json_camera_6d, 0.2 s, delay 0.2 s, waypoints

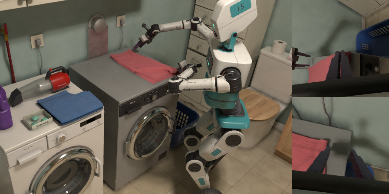R -66 -401 2467, -53 39 75, 66 -37 66, 60. L 242 -202 2244, -22 -10 97, 48 85 20, 4. Base. Camera 1937, 8 -83 -56
{"right": {"position": [-0.066, -0.401, 2.467], "rotation": [-0.539, -0.840, 0.063, 0.656, -0.372, 0.656], "gripper": 0.060}, "left": {"position": [0.242, -0.202, 2.244], "rotation": [0.849, -0.510, 0.137, 0.481, 0.854, 0.199], "gripper": 0.004}, "base": [0.000, 0.000, 0.000]}

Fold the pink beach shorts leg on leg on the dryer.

{"right": {"position": [-0.062, -0.404, 2.462], "rotation": [-0.544, -0.837, 0.058, 0.652, -0.378, 0.657], "gripper": 0.063}, "left": {"position": [0.243, -0.204, 2.244], "rotation": [0.849, -0.509, 0.138, 0.480, 0.854, 0.199], "gripper": 0.025}, "base": [0.000, 0.000, 0.000]}
